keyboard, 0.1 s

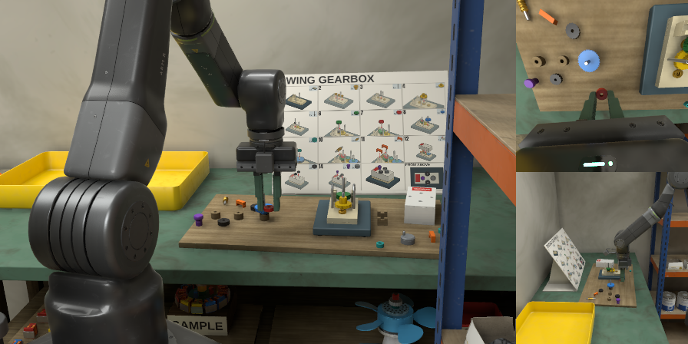R 4 397 1071, 0 100 0, 99 0 -13, 20. Base. Camera 467, -1 30 96, 100 4 0

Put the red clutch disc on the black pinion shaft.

> d18 r9 w6 x20
